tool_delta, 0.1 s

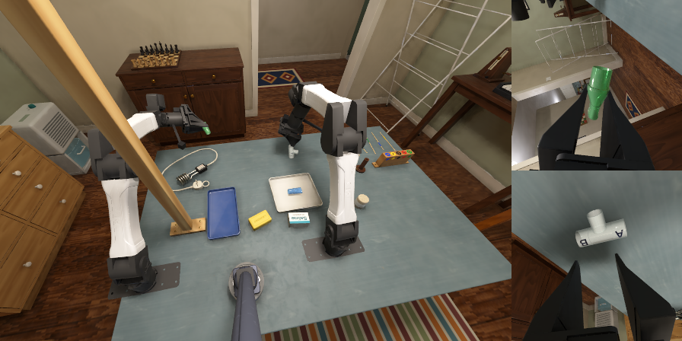R 173 567 632, -26 96 10, -17 6 -98, 45. L -222 504 651, 86 27 43, -40 88 26, 22. Camera 640, 0 78 63, 100 0 0

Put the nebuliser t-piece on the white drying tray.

R528501493495502496500 L500500500500500500490
